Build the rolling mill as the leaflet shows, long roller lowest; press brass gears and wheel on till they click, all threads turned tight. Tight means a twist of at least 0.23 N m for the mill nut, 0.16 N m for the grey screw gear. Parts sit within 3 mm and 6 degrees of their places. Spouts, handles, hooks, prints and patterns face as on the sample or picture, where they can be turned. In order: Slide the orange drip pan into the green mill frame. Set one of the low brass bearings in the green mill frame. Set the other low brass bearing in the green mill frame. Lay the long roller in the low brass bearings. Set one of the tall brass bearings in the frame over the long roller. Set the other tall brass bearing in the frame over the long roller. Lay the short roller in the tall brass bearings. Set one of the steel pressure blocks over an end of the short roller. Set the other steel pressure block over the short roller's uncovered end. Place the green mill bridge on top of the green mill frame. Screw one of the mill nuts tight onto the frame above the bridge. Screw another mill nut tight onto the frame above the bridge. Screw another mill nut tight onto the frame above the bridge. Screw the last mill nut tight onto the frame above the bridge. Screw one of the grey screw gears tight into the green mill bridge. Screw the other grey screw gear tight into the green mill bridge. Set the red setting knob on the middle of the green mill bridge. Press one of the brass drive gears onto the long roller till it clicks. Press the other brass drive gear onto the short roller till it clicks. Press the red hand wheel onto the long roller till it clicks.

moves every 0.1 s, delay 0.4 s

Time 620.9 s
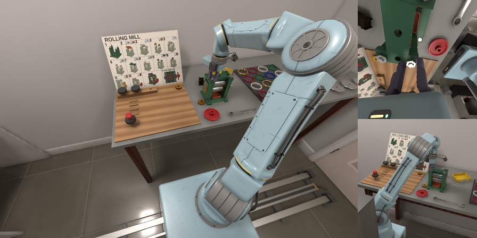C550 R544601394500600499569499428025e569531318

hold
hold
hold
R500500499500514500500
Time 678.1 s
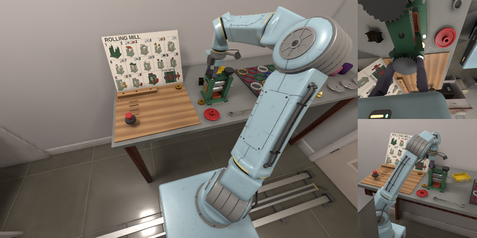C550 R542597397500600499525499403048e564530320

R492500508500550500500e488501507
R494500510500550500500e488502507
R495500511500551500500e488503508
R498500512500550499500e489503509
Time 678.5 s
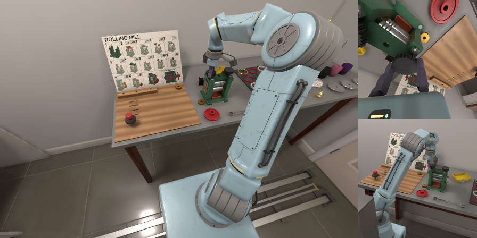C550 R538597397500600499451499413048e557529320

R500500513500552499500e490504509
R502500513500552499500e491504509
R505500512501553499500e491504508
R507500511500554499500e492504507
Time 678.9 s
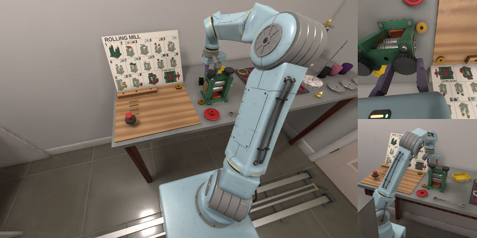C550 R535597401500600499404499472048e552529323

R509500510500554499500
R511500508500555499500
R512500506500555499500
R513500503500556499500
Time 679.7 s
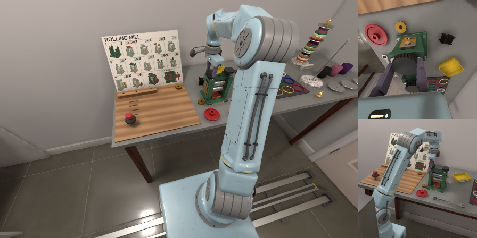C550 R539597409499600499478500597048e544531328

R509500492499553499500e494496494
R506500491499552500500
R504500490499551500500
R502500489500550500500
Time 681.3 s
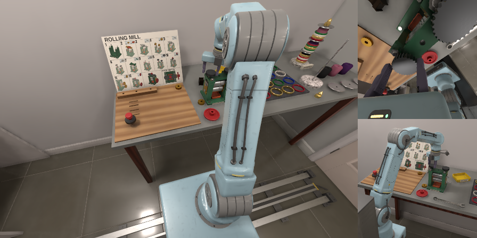C550 R546597401500600499593500463058e535527322

R504500510500455500500
R501500511500450500500e513506509
R497500512499449500500e513507510
R495500512499449500500
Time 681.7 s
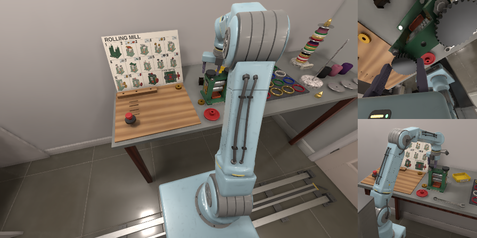C550 R547597402500600500597500477057e535527322

R492500510500448500500
R490500508500446500500
R488500506500444500500
R487500504500444501500
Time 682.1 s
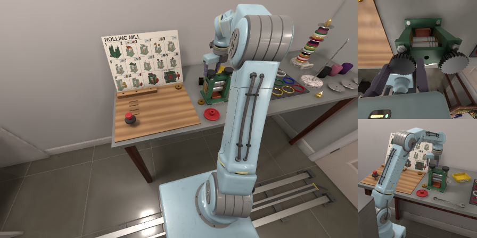C550 R546597407500600499586500551057e540530326

R486500501499445500500
R486501498499444500500e508501500
R487501495500443500500
R490500492500444500500
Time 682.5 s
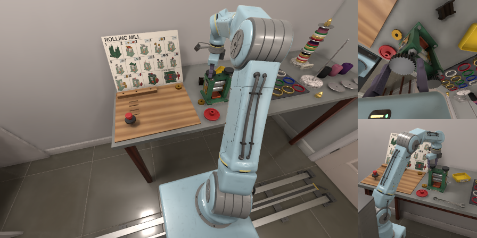C550 R542597410500600499521500598057e543532329

R490499490500445500500
R493500489500445501500
R496500487500445500500
R498500487500447500500e512496491
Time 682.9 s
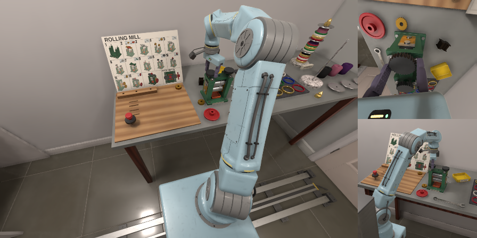C550 R536597409500600499439501579057e546532329

R500499487500447500500e514497491
R504500488499449500500
R505500489499450500500
R508500490500449500500
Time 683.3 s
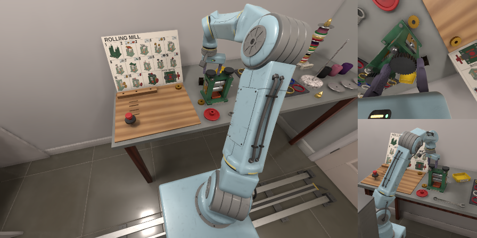C550 R533597404500600500400500508057e548530326

R510500492500450500500
R510500494500450500500
R511500496500451501500e517502497
R512500498500451501500e519504499
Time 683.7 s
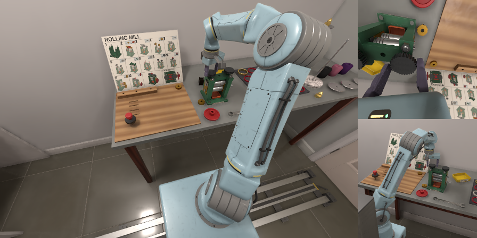C550 R535597398500600499424499436057e554529322

R513500500500451500500e517506501
R511500503500452500500e515507503
R511500505500451500500e515508505
R510501507499451500500e520512509
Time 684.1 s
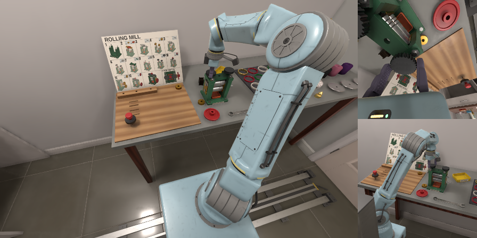C550 R540597396500600499489499401057e560529319

R508500509499450500500e532523515
R507500510500453500500e538530518
R503500507500471501500e526524514
R498500503500490500460e509511508
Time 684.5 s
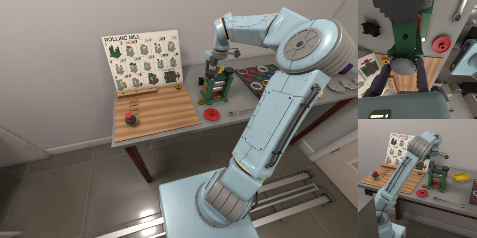C550 R545597397500600499560499420057e567531320

R497500501500499500460
R498500500500501500460
R500500500500501500460
R500500500500500500490
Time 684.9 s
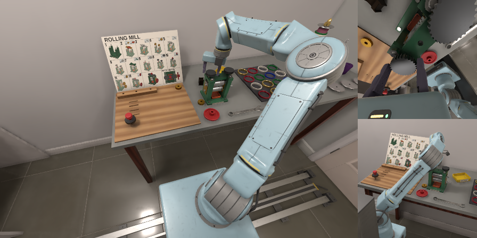C550 R546597401500600499593500463057e580542326

R500500500500500500490
R500500499500504500490
R498501496500523500500e483484491
R495501492500543500500e463470483
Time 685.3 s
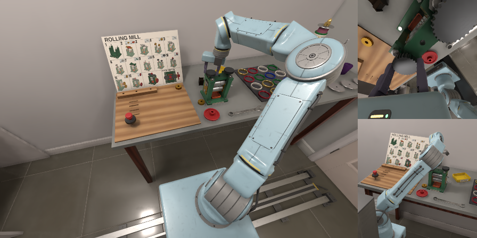C550 R546597401500600499593500463048e580542327

R493501492500550499500e461472483
R492500494500549499500e473482490
R491501496500549499500
R490501498500549499500
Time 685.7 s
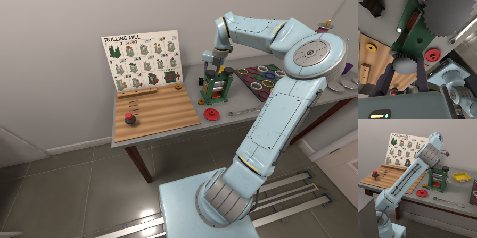C550 R545597400500600499581500442048e577540326

R489501500500549499500
R489501502500549500500
R490501504500549500500
R490501506500549500500
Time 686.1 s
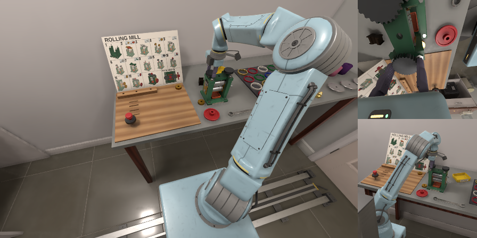C550 R542597397500600499519499402048e565531321

R491500508500550500500e489502507
R493500510500550500500e490504509
R495500511500550500500e489503509
R497500512500551500500e489503510
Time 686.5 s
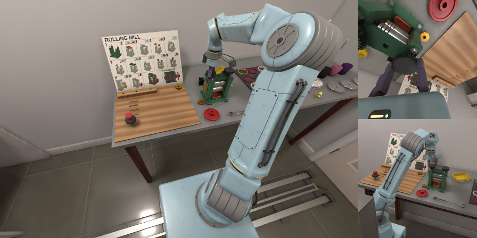C550 R537597398500600499446499416048e557528320

R499501513500553499500e490504510
R501501513500553499500
R504501513500553499500
R506500512501553499500
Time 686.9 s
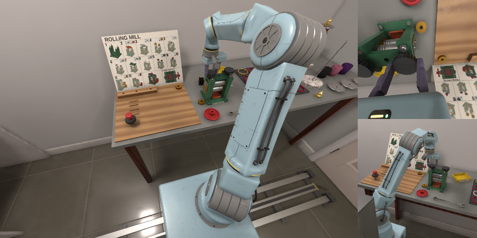C550 R535597401500600499403500477048e552529323

R509501511500554499500
R511501509500556499500
R512501507500555499500
R513500504500556499500e496501502
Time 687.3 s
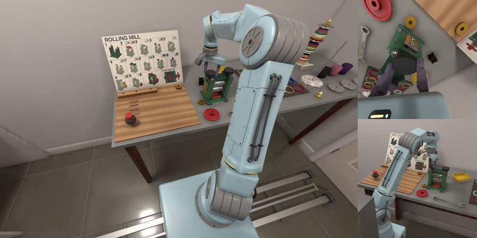C550 R535597406500600499416500554048e548530327

R513500502500555499500e496500500
R513500499500555499500e494499499
R512500497499553499500e494498497
R511500494499554499500
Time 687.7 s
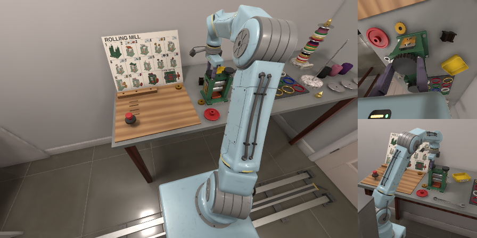C550 R539597409499600499485501599048e544531329

R509500492499553499500
R507500491499553499500
R505500490499551499500
R503500491500545500500
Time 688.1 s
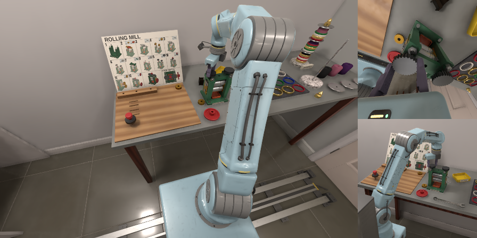C550 R544597408500600500562500578048e542531328

R501500492500538500500
R500500494500527500500
R500500496500517500500
R499500497500513500500
